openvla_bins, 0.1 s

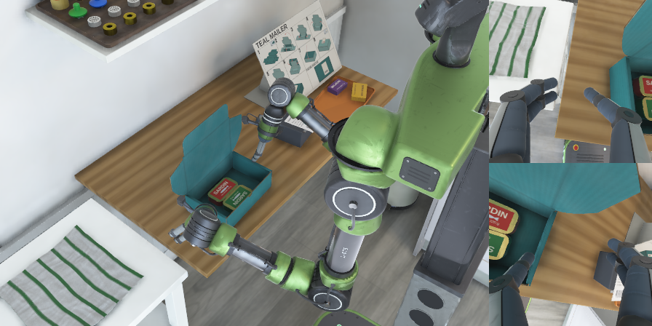R 44 -74 1763, -24 31 92, 16 -92 35, 111, tips 0 -65 146, 12 63 147, -12 63 147. L -175 184 1538, -50 29 81, 58 -58 57, 40, tips 0 29 146, 12 -28 147, -12 -27 147. Base. Camera 2221, 0 -70 -71

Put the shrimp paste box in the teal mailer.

137 116 139 143 118 116 225 128 128 128 128 128 128 128 128 128 128 128 128 128 128 128 80 128 128 128 128 128 128 128 128 128 128 128 128
